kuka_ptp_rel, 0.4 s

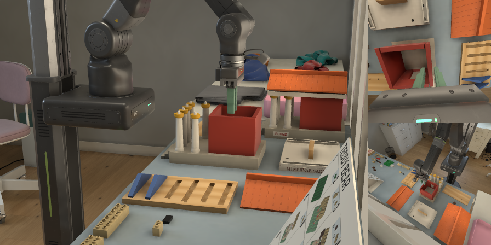R joints 11 42 96 0 42 -12, 494 -150 171, 0 0 -100, 1 -100 0, 23. Torso joints 541. Base. Camera 757 -1552 521, -27 93 -27, 96 27 -1

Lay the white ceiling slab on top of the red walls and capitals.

PTP_REL {A1 -2.42, A2 0.47, A3 -4.47, A4 -0.04, A5 3.96, A6 -9.96}
GRIP(28.0)
